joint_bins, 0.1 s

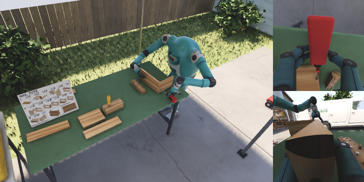R joints 49 39 -28 79 136 -66 -1, 499 -42 84, -6 100 -1, 100 6 -1, 11, tips 0 -15 144, 12 12 146, -12 13 146. L joints 44 79 -20 111 84 -82 -139, 469 335 71, 15 -18 -97, 99 7 14, 35, tips 0 26 145, 12 -26 146, -12 -26 146. Torso joints 424. Base. Camera 1545 1197 1359, -44 -58 -68, -83 56 5

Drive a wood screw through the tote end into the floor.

128 128 128 128 128 128 128 0 128 128 128 128 128 128 128 128 128 128 128 128 128 128 128 128 41 128 128 128 128 128 128 128 128 128 128 128 128 128
